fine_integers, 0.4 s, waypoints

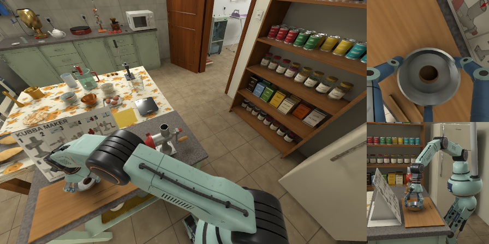R 465 522 47, 7 20 -98, 52 -84 -13, 98, tips 0 -58 147, 48 29 147, -49 29 147. Base. Camera 42 173 731, 59 -31 -75, -47 -88 0
46510,52170,4661,-28526,-7958,-1867,9786,0,-5767,14665,4838,2889,14664,-4873,2912,14685,0,0,0

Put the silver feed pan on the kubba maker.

45727,39666,14374,-29421,-4256,-1277,8285,0,-4306,14599,3246,1782,14579,-3164,1831,14509,-3,7,3
